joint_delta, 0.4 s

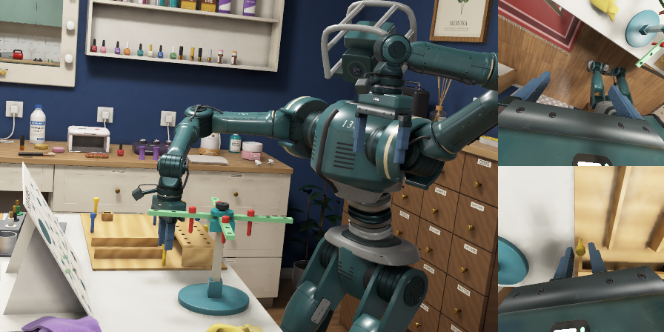R joints 87 40 -106 92 -93 72 -127, 490 -195 71, 1 0 -100, 0 -100 0, 28. L joints 13 128 13 114 -45 96 -153, 297 349 418, 0 0 -100, 0 -100 0, 110. Torso joints 412. Base. Camera 1264 1336 603, -54 -82 -17, -84 54 10

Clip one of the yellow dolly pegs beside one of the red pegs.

R500500500500500500500472
